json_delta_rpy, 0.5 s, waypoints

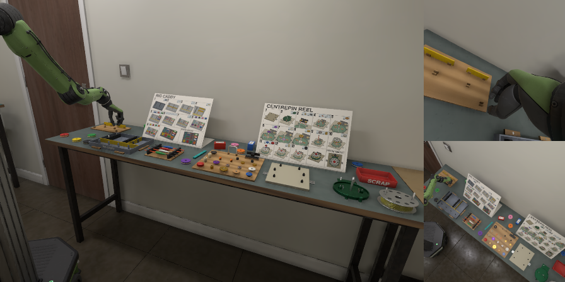R 523 -443 65, -8 2 -100, 63 -77 -7, 15, tips 15 32 124, 24 62 126, 7 62 125, -10 40 66. Base. Camera -1020 -708 455, 92 -23 -32, -23 -97 3

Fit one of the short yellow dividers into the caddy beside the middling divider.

{"arm": {"position": {"x": 75.9, "y": 58.0, "z": 2.7}, "rotation": {"roll": -5.5, "pitch": -6.4, "yaw": 22.2}, "grip": 0.16, "thumb": {"thumb_x": 0.1, "thumb_y": -0.6, "thumb_z": 0.0}, "index": {"index_x": -0.1, "index_y": -0.6, "index_z": 0.0}, "middle": {"middle_x": 0.0, "middle_y": -0.4, "middle_z": 0.0}, "ring": {"ring_x": 0.0, "ring_y": 0.2, "ring_z": -0.6}}, "base": {"forward": 1.8, "left": 0.0, "turn_left": 0.1}}
